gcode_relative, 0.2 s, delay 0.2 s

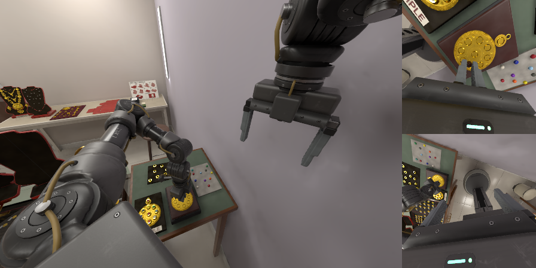R 380 75 539, 0 0 -100, 0 -100 0, 110. L 348 351 96, 1 0 -100, 95 31 1, 12. Base. Camera 119 55 714, 65 52 -56, 62 -78 0

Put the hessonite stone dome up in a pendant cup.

T2 G91 G1 X-3.5 Y0.6 Z-2.0 A0.0 B0.0 C0.0 S0.0
